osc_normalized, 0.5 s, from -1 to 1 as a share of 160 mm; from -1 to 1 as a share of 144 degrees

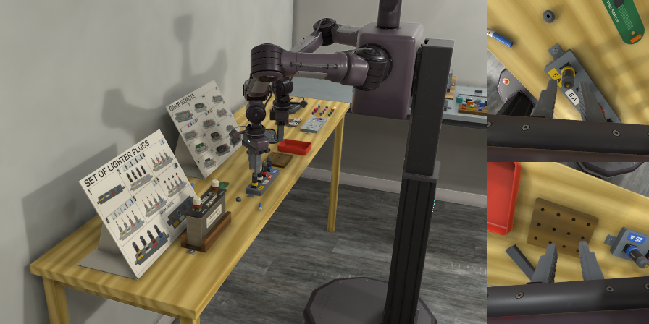R 439 -117 907, 0 0 -100, -40 92 0, 28. L 439 171 893, 0 0 -100, 76 -65 0, 28. Base. Camera -160 1788 1661, 34 -85 -40, -93 -37 1

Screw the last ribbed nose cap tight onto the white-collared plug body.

[0.000, 0.000, 0.000, 0.000, 0.000, 0.000, 0.48, 0.024, 0.080, 0.054, 0.001, -0.003, 0.349, 0.42, 0.000, 0.000, 0.000]
